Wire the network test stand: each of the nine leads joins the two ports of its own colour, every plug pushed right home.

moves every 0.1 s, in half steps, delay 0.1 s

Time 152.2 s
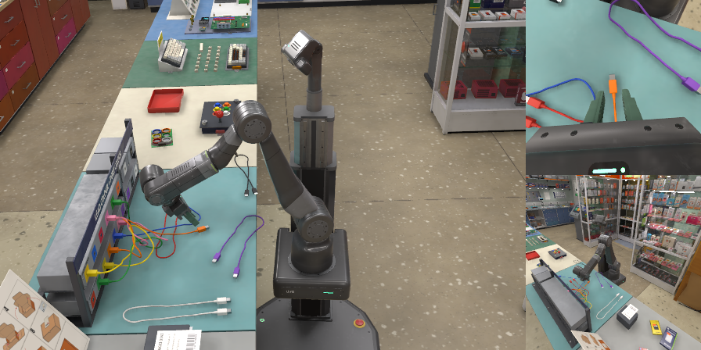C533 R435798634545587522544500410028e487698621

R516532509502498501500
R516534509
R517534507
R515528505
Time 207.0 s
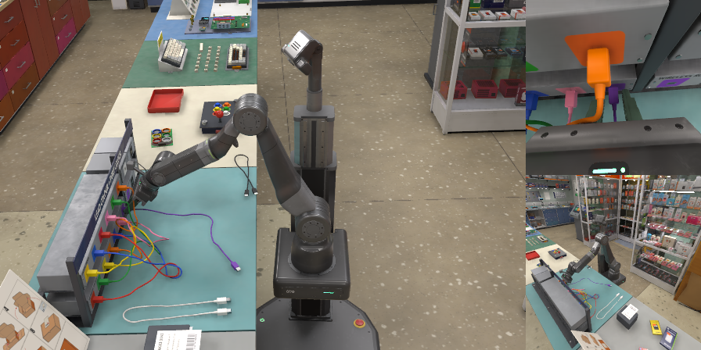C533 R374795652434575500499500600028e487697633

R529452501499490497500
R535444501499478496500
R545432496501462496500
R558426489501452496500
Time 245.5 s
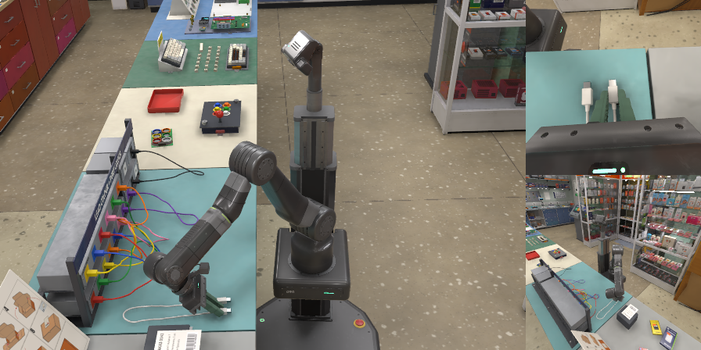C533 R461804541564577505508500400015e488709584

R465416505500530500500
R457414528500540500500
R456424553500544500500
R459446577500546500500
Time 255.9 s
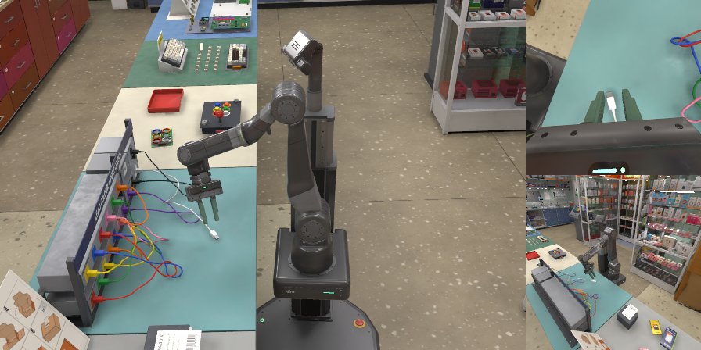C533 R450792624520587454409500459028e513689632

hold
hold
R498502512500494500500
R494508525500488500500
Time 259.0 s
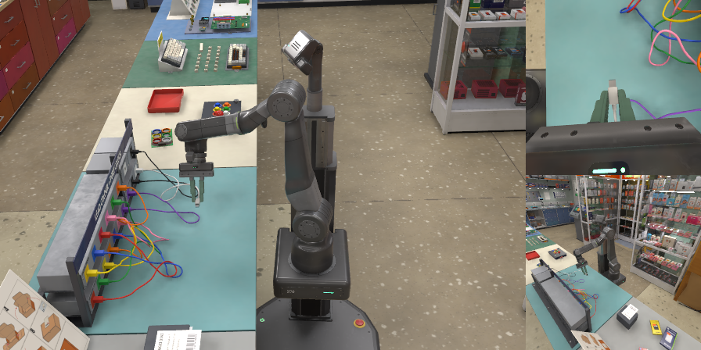C533 R432781646494587450401501514015e512689637

R408472563502574501500
R408474563502574501500
R410474564501576503500
R408474563501576503500
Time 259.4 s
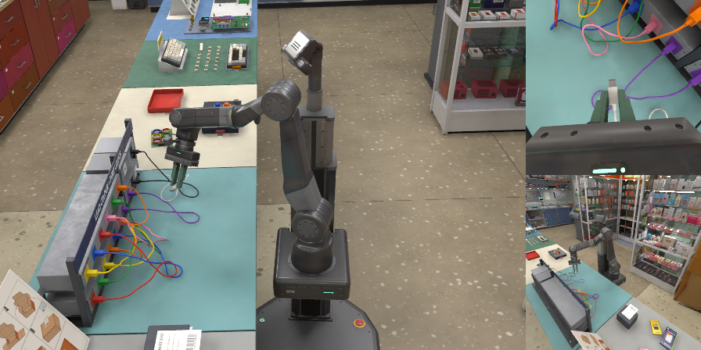C533 R413775660469587461423501563015e508690640

R409474561502576501500
R407474561502574501500
R409476561502574501500
R412482558502572501500
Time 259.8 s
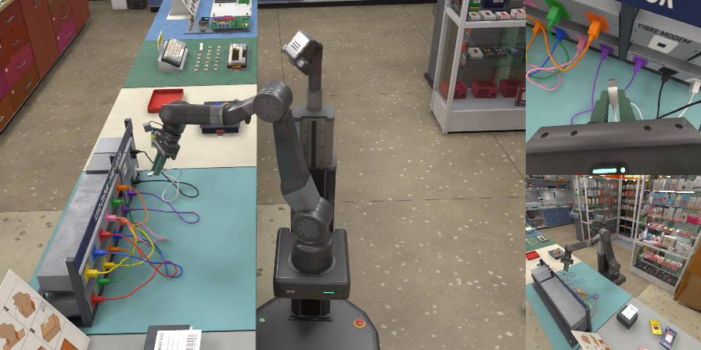C533 R393770673454587483467501594015e500693642

R419492550502564501500
R438508529501542503500
R463522511501518503500
R485518501
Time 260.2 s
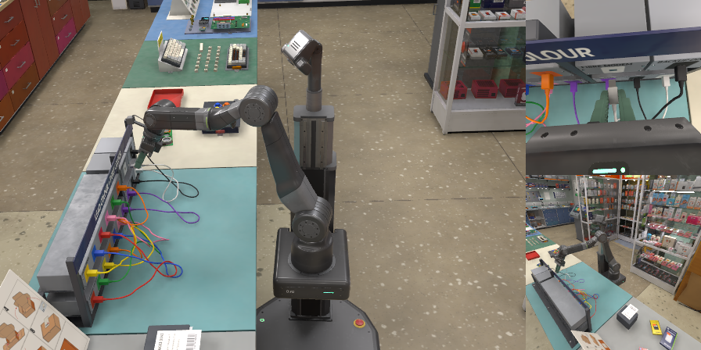C533 R380771681450587499499500600015e490696643

R497508497
R501500496500500500500
hold
hold
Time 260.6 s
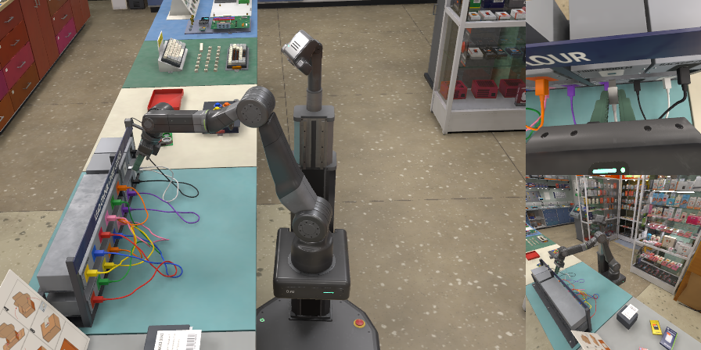C533 R379772681450587499499500600015e490697643

R497500497
R490500497501500498500
R486500498
R486500498
R488498498
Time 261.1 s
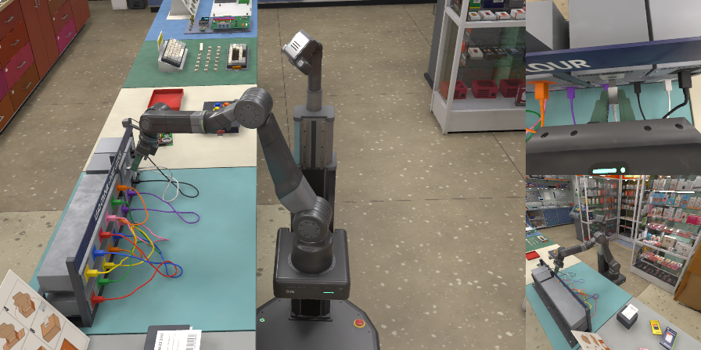C533 R377772681451587499499500600015e487698643

R486498498
R480500498501500504500
R474502496
R474506496500500506500
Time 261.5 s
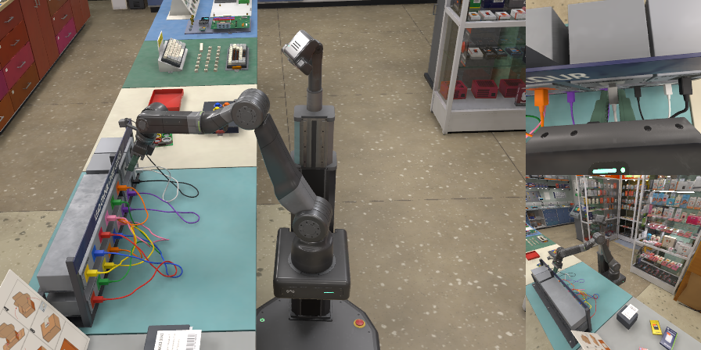C533 R374772681451587500499500600015e484699643

R472510495499500508500
R478506497
R479502500499500502500
R488500498
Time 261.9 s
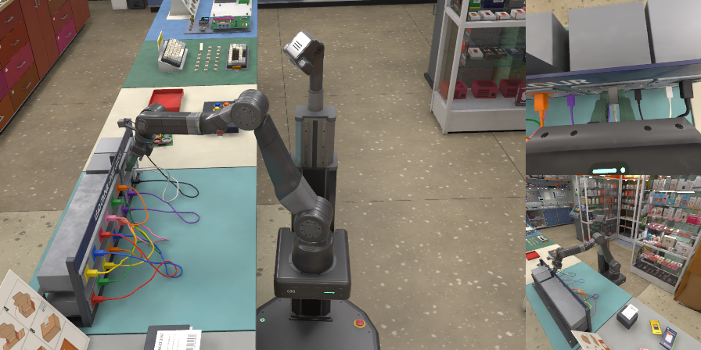C533 R373772681450587500500500600015e483700644

R497500497501498503500
R499500497
hold
hold
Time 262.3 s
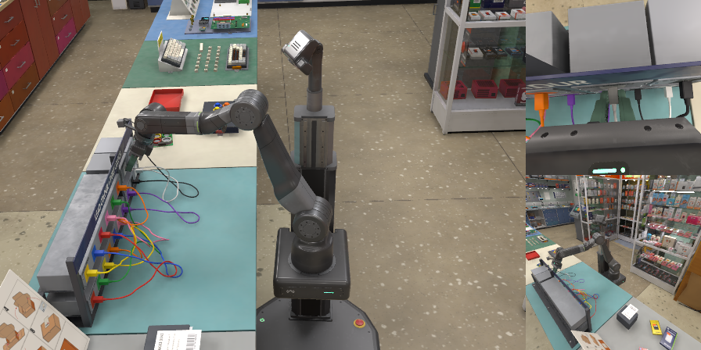C533 R373772681451587500499500600015e484699643

R497500497499500502513
hold
hold
hold
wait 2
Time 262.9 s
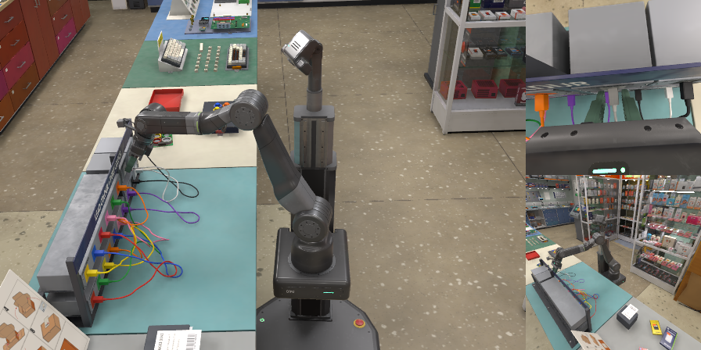C533 R372773681450587499499500600028e484699643

hold
hold
hold
R511482497500500500497
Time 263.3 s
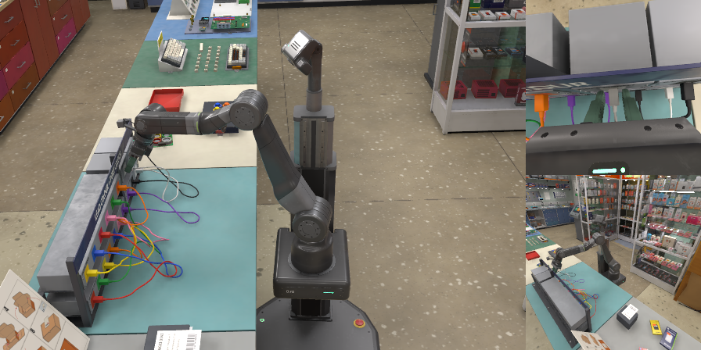C533 R373773681450587499499500600028e484699643

R521466500500500500497
R531450516
R532450538
R524466571
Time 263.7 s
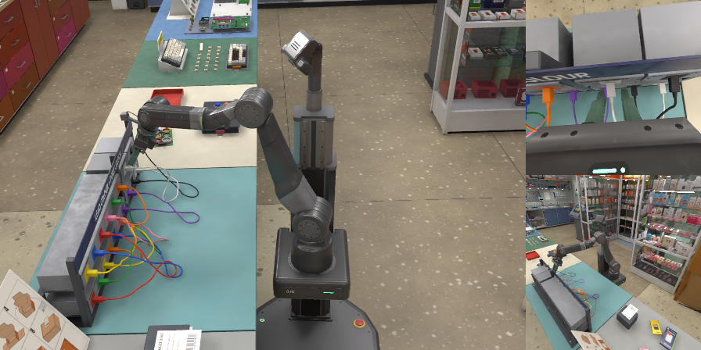C533 R378764685450587499499500600025e489697644

R510490593
R497508600
R493512592502500501500
R493516567
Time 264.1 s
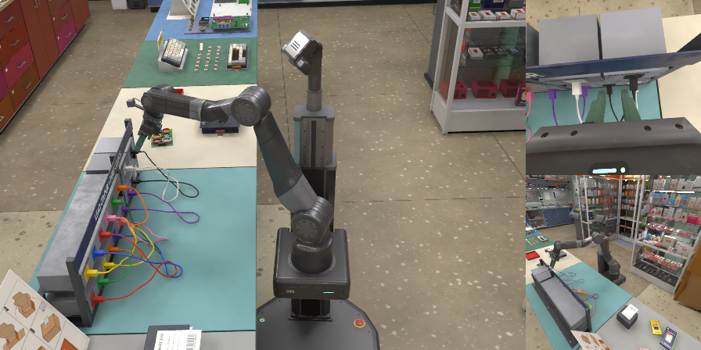C533 R378764705450587499499500600025e484701653

R492516537
R495510515
hold
hold
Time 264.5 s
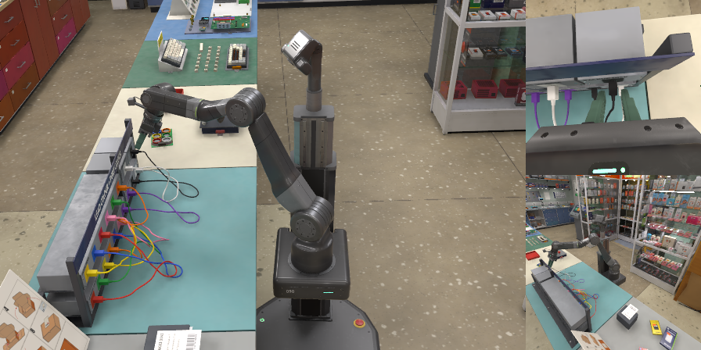C533 R377766711450587500499500600025e481703656

hold
R495510496
R487524496
R484530497
R486526498
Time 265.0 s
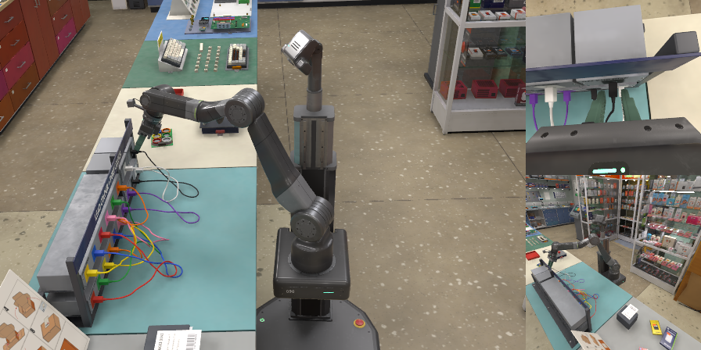C533 R375770710450587500499500600025e479705657

R492514498
hold
R503498499
hold
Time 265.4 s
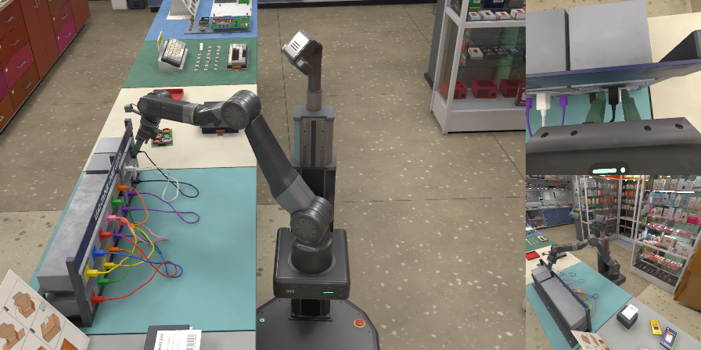C533 R373773710450587500499500600025e478706657

hold
hold
R501498498500500500475
hold
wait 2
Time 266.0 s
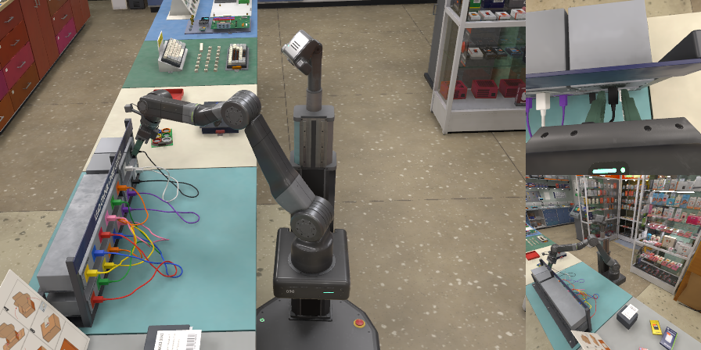C533 R373773710450587500499500600025e477706657

hold
R503498497
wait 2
R497500497
R493502496499500502500
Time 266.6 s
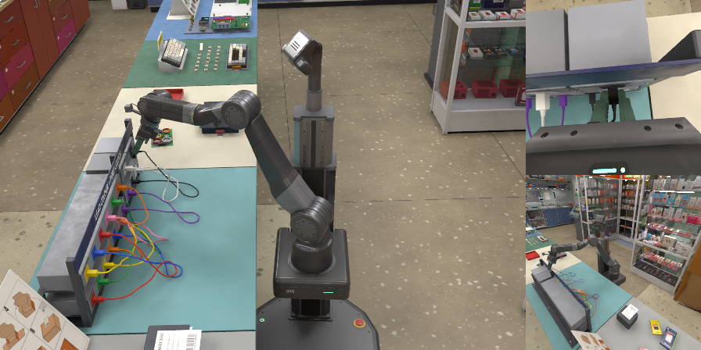C533 R373773710450587500500500600015e477706657

R487506496500500506500
R480508496
R480504498
R482500498499500502500
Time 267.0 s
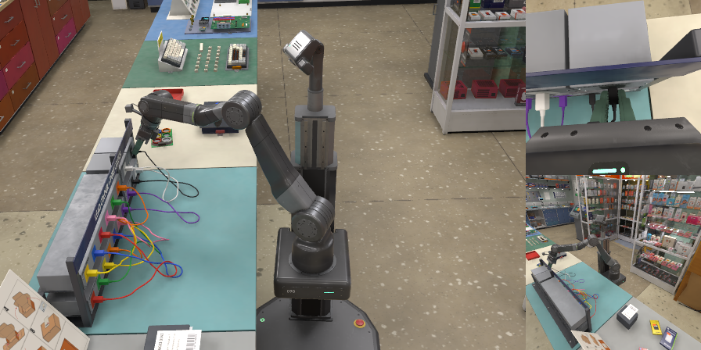C533 R373773710449586500499500600015e477706658

R492500498500500500500
R501498496
hold
R501498496
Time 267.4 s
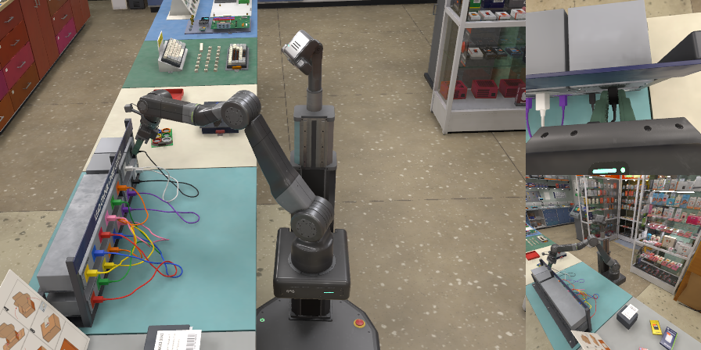C533 R373773710450587500499500600015e477706657

hold
hold
R499498496500500500513
hold
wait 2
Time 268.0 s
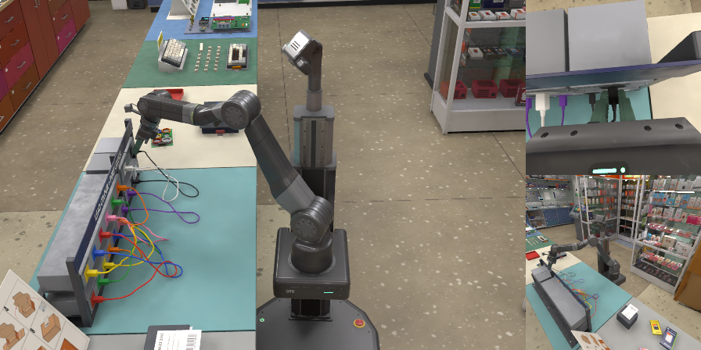C533 R373773710450587500499500600015e477706657

hold
R503498499
hold
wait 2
R511484497500500500522
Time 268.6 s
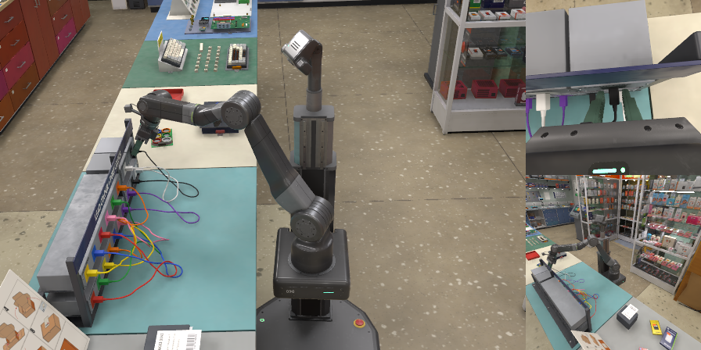C533 R373773710450587500499500600028e477706657

R522466497
R540446492500496500500
R557440485501490498500
R574440471501486496500
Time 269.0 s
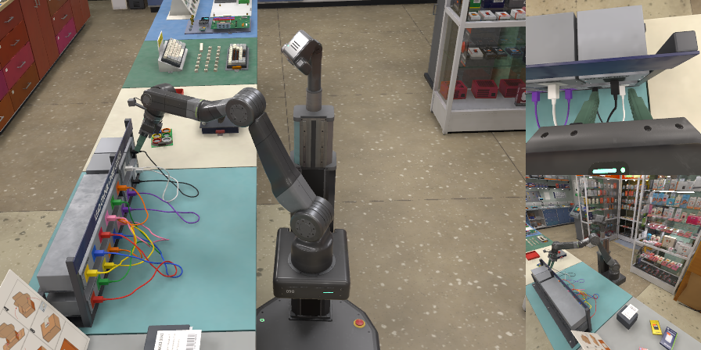C533 R380764709450587498496500600050e485701655

R585450458499484496500
R590460449499484496500
R592466448501484496500
R593466446501484496500
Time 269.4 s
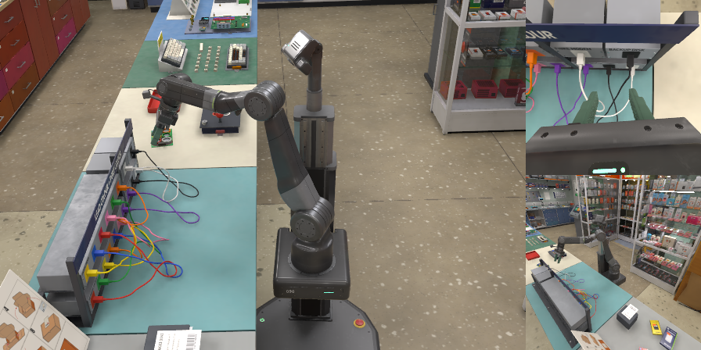C533 R398755699453588493485500599050e501693648

R593466446500484494500
R593468446500484494500
R591468445502484494500
R589468446501486496500
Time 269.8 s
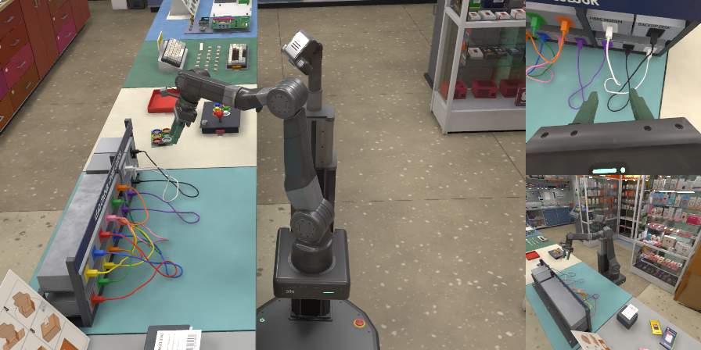C533 R418748688457590488473500596050e518688639

R581472450501486496500
R562480463499488496500
R542488474499492497500
R521496486
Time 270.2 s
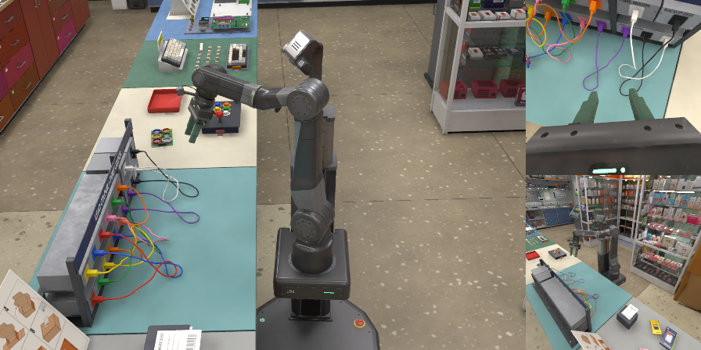C533 R431744680460590485465500594050e529687633

hold
R501500498501500498500
hold
hold
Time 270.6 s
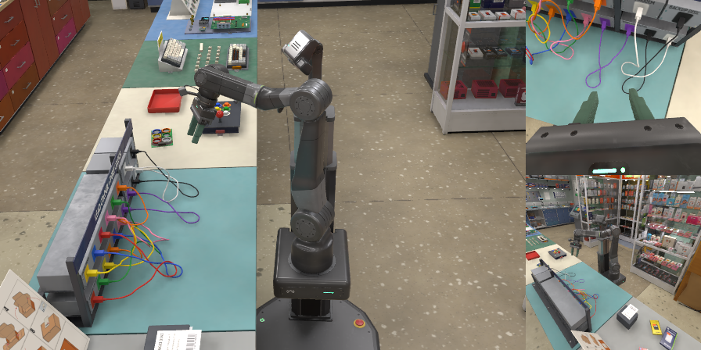C533 R432743680461591485465500594050e530687633

hold
hold
hold
hold
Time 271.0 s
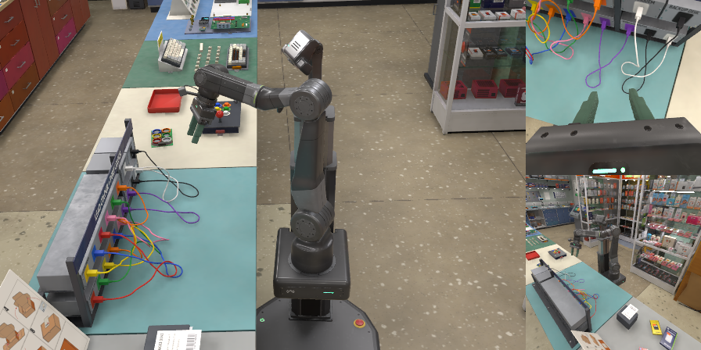C533 R432744680461591485465500594050e530687633

hold
hold
hold
hold
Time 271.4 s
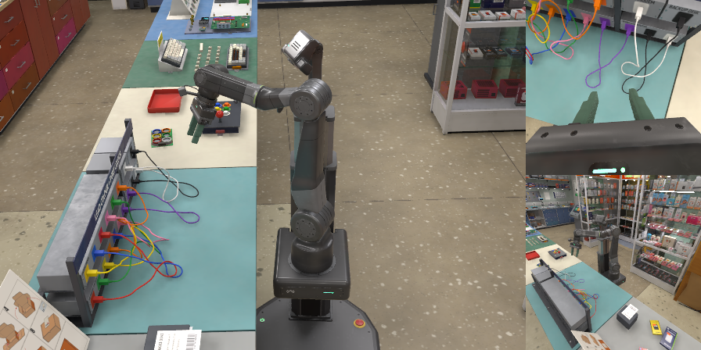C533 R432744680461591485465500594050e530687633

done
